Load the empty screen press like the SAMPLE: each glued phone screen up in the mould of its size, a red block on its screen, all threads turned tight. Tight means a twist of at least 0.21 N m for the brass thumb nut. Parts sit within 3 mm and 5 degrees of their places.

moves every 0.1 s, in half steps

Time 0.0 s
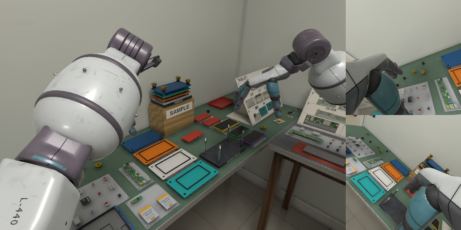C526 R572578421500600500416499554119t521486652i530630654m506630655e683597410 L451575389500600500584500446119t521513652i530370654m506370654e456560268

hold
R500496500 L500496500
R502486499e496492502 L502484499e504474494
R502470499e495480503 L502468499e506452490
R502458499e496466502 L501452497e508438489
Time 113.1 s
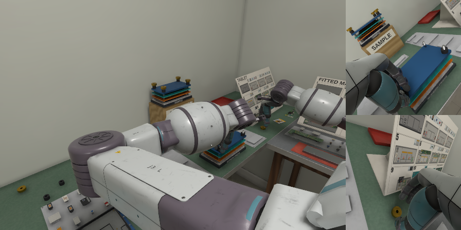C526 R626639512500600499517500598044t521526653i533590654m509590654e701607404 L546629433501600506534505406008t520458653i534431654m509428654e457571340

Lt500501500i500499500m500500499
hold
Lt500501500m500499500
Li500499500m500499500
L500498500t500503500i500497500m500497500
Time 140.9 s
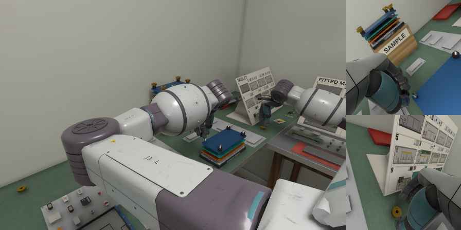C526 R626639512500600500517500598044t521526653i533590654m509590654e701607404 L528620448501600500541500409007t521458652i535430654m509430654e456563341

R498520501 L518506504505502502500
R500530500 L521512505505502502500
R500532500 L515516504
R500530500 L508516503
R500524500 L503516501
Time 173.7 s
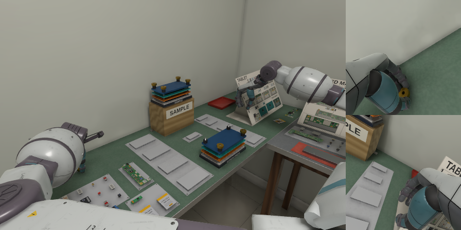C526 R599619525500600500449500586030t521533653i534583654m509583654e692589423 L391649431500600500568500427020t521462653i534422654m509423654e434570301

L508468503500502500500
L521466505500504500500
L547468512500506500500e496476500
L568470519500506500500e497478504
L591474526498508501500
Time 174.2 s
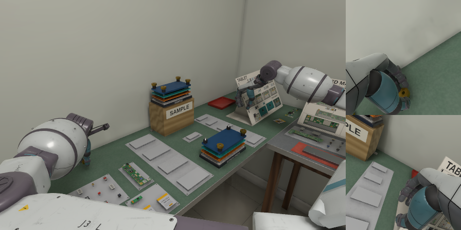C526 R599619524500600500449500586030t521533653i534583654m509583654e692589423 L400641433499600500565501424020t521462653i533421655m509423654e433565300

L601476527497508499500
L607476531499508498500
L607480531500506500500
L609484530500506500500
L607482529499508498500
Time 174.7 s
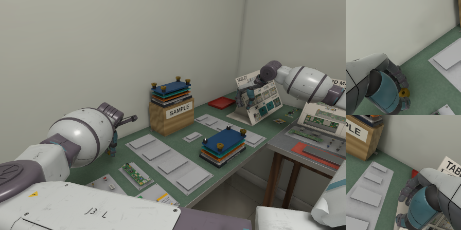C526 R599619524500600500449500586030t521533653i534583654m509583654e692589423 L428636441499600500560501420020t521462653i533421655m509423654e434563305

L607482531499508498500
L607484531500508500500
L607486531500508500500
L607484531499506498500
L607484531499506498500
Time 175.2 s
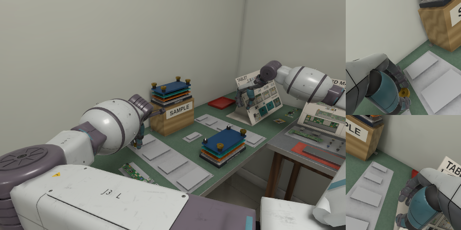C526 R599619524500600500449500586030t521533653i534583654m509583654e692589423 L456631449499600500555501416020t521462653i533421655m509423654e439562316

L609484530500508500500
L607486531500508500500
L609484530500508500500
L607486531500506500500
L609486530500508500500
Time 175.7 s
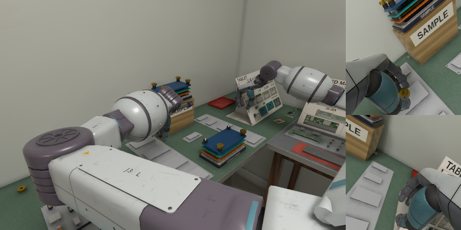C526 R599619525500600500449500586030t521533653i534583654m509583654e692589423 L485627457499600500549501413020t521462653i533421655m509423654e447561330

L608486528499508498500
L608486528500508500500
L608486528500506500500
L608486528500508500500
L608486528500508500500
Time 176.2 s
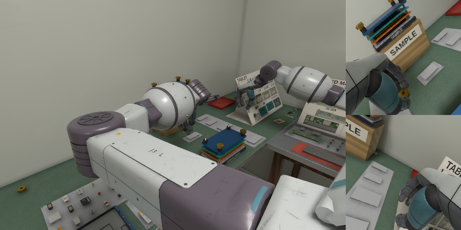C526 R599619525500600500449500586030t521533653i534583654m509583654e692589423 L514624465499600500543500410020t521462653i533421655m509423654e459560345

L608486528500508500500
L610486527500508500500
L609486525500508500500
L609490525500508500500
L607492526502508499500
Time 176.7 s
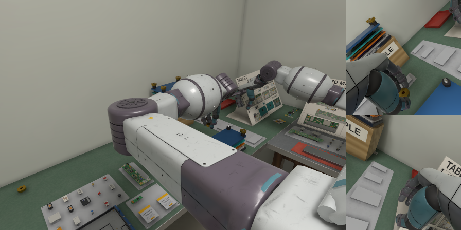C526 R599619525500600500449500586030t521533653i534583654m509583654e692589423 L543620472499600500537500407020t521462653i533421655m509423654e476558360

L597498523502506499500
L581502519500506500500
L557506511
L535506507502504499500
L515504504
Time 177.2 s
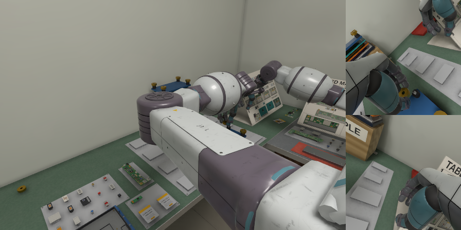C526 R599619525500600500449500586030t521533653i534583654m509583654e692589423 L562621476499600500532500405020t521462653i533421655m509423654e489558368

hold
hold
hold
L505500502503500501500
L511500504
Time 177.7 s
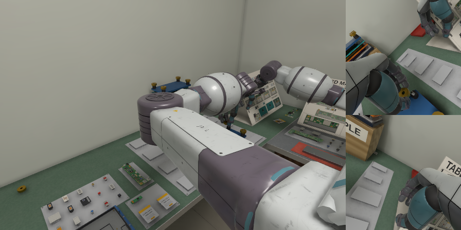C526 R599619525500600500449500586030t521533653i534583654m509583654e692589423 L562621477499600501532501405020t521462653i533421655m509423654e489559368

L516502505504500500500
L516504505504498500500
L513508503
L505510502502500499500
L500512500
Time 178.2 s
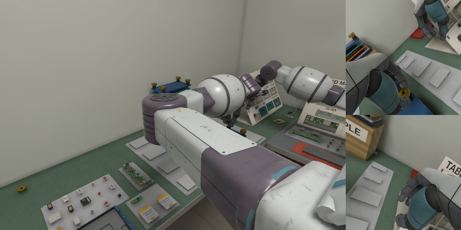C526 R599619525500600500449500586030t521533653i534583654m509583654e692589423 L566623478500600504532504405020t521462653i533421655m509423654e491560369

L497510499500504500500
L500506500500516500500
L498506501500528500500
L497504499500536500500
L497502499500538500500
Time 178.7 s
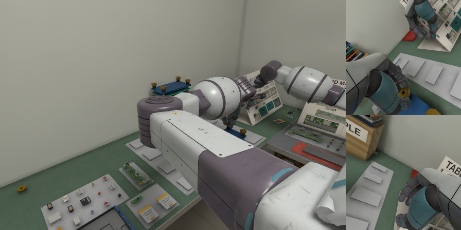C526 R599619524500600500449500586030t521533653i534583654m509583654e692589423 L566625478500600504515504401020t522462653i533421655m509423654e488560367

L498502501502538499500t500486496i499510497
L498502501501536497500
L498500501499524498500
hold
hold
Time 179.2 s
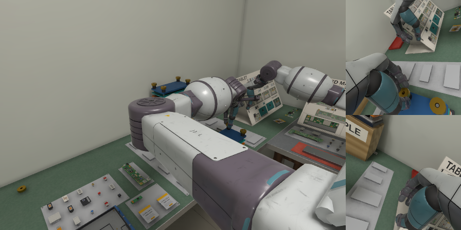C526 R599619524500600500449500586030t521533653i534583654m509583654e692589423 L566625478501600503491504400020t522462653i534422655m509423653e484561365

hold
L498502501498500501500t500493498i499505498m500503499
L498504501496500502500t501500500i500501500m500501500
L501504502495500503500t500501500i500499500m500499500
L502504504
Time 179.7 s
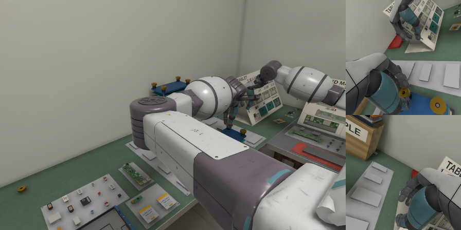C526 R599619524500600500449500586030t521533653i534583654m509583654e692589423 L565625478500600501491501400022t522464653i534421655m509423654e485560365

L502504508498500501500t500501500i500499500m500498500
L498502514
L485500523t500501500i500497500m500497500
L473500531500500500500t500499499i500498500m500498500
L480502544t500495499
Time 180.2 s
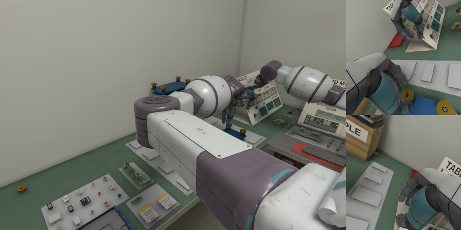C526 R599619524500600500449500586030t521533653i534583654m509583654e692589423 L563625482500600500491500400034t522474654i534418655m509419654e487560367

L497502551t500491498
L522500543t502490498
L540500527t504491499
L547500503t505494499
L541500479t505498500e509508504
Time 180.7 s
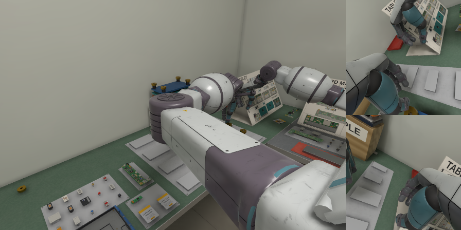C526 R599619525500600500449500586030t521533653i534583654m509583654e692589423 L568626490500600499490499400023t521462651i534418655m509419654e496560371

L520500461t503501501
L501500453t501504501
L477500460t499506501
L462502474t495509502
L454502498t493509502
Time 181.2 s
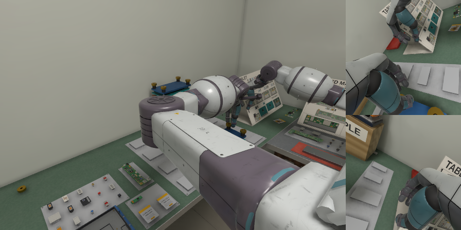C526 R600619524500600500449500586030t521533653i534583654m509583654e692589423 L568625480500600501491501400025t530464652i534418655m509419654e489561367

L453502522t489506501
L470502542t489498499
L492504551t493492498
L523502545t498492498
L539500528t501494499
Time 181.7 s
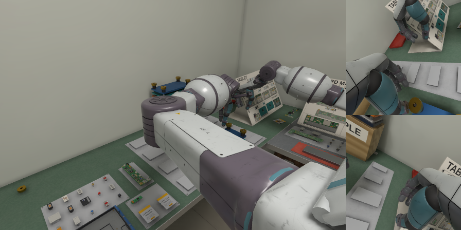C526 R599619525500600500449500586030t521533653i534583654m509583654e691589423 L563626489500600500491500400030t516468652i534418655m509419654e493561369

L546498502t503496500
L540500477t506498501
L522500460t507502501
L502502452t506507502
L478504457t503511502
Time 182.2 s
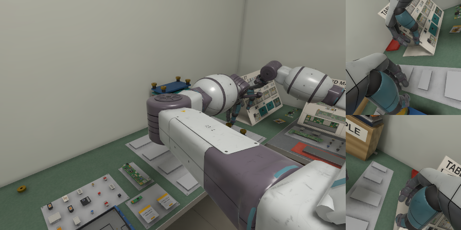C526 R599619525500600500449500586030t521533653i534583654m509583654e692589423 L571625485500600500491500400017t523456650i534418655m509419654e493560370

L461504471t498514503
L452502498t495513502
L453502522t491508501
L472502541t491500500
L496502549t494494499
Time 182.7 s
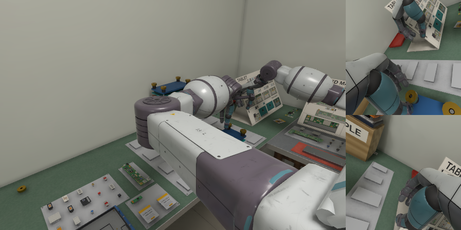C526 R599619524500600500449500586030t521533653i534583654m509583654e692589423 L561626484500600500491500400037t521476654i534418655m509419654e488560367

L523502542t498493499
L539500528t501492499
L546500502t504494499
L541500479t506496500
L524502459t507501501
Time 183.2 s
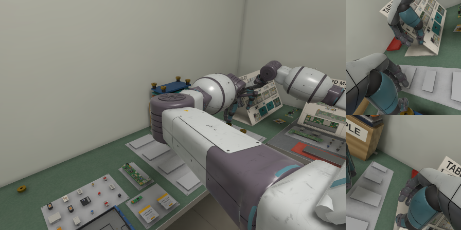C526 R599619525500600500449500586030t521533653i534583654m509583654e692589423 L569626489500600500490500400021t517460651i534418655m509419654e496560371

L504502451t506506502
L478504457t503510502
L459502472t498512502
L452502498t496510502
L453500522t492506501e490508494
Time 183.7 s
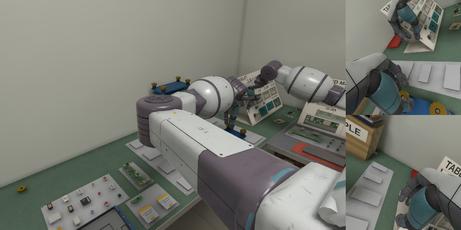C526 R599619524500600500449500586030t521533653i534583654m509583654e692589423 L565626480500600501491500400033t528472654i534418655m509419654e487560367

L472502541t492499500
L496502549t494493499
L523502545t498491499
L539500529t501490499
L546500502t504491499
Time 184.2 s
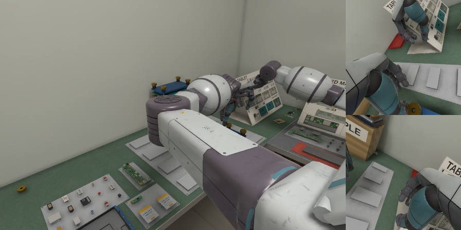C526 R599619525500600500449500586030t521533653i534583654m509583654e692589423 L565627490500600500491500400029t515468653i534418655m509419654e495561370

L543500478t507495499
L524502459t507501500
L503502449t506506501
L477502451t503509502
L460502457t498512503
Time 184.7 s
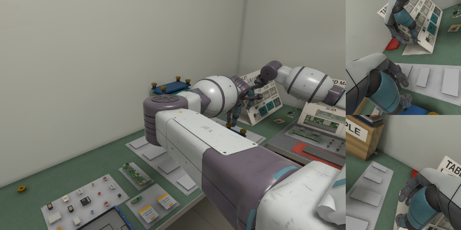C526 R600619525500600500449500586030t521533653i534583654m509583654e692589423 L570626481500600501491501400020t528459651i534418655m509419654e490560368

L467502474t495511502
Lt493507501
Lt497500500i500499500m500499500
hold
Lm500498501
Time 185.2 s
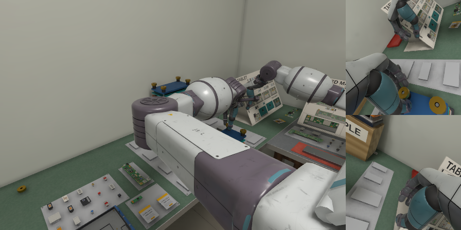C526 R599619525500600500449500586030t521533653i534583654m509583654e692589423 L566627478500600500491500400030t522469653i534417655m509418654e486560366

hold
L497500504i499500500
L499500512
L494500519
L480500526
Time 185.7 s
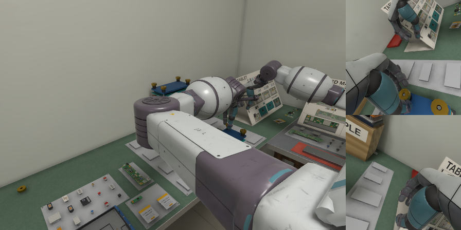C526 R599619524500600500449500586030t521533653i534583654m509583654e692589423 L565626480500600500491500400034t522471653i533417655m509417655e487560366

L475502535t499495500
L485502546t498491499
L508502547t500488499
L531502540t503488499
L547502517t504492499
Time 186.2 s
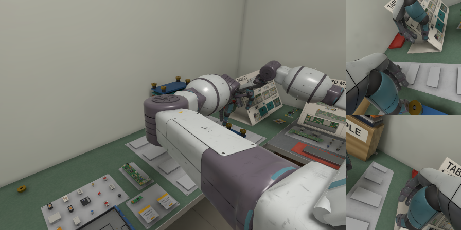C526 R599619525500600500449500586030t521533653i534583654m509583654e692589423 L564627490500600500491500400027t518465653i533417655m509417655e494561370

L546502488t504497500
L530500467t503501500
L509500455t501504501
L486502451t500509501e456506480
L468502454t497510502e447528471
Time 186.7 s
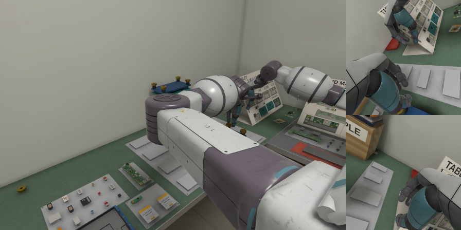C526 R599619525500600500449500586030t521533653i534583654m509583654e692589423 L571626484500600501491501400021t526458652i533417655m509417655e492561369

L462496465t494512502e453536470
L472486485t491509501e476516483
L491472496t496502500
L497462499498498501500t500498500
L484464495498494501500
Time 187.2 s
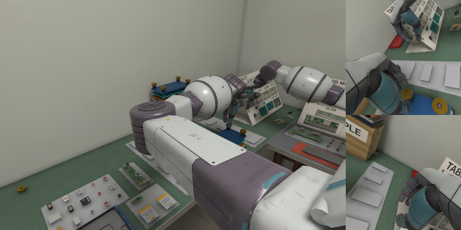C526 R599619524500600500449500586030t521533653i534583654m509583654e692589423 L565623478500600500491500400033t520470654i533417655m509417655e485563365

L459476489500492500500
L430490482500490500500t501499499
L405498476500488500500
L394502473499488498500
L393506469499488498500
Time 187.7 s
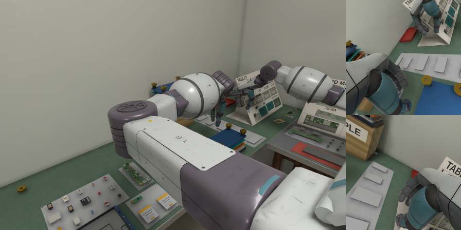C526 R599619524500600500449500586030t521533653i534583654m509583654e692589423 L549618474499600501500501400030t521467653i533417655m509417655e472560357

L393508469498488501500
L393510469498488501500
L393510469498488501500e443510441
L392512467500488500500e445512440
L392514467500488500500
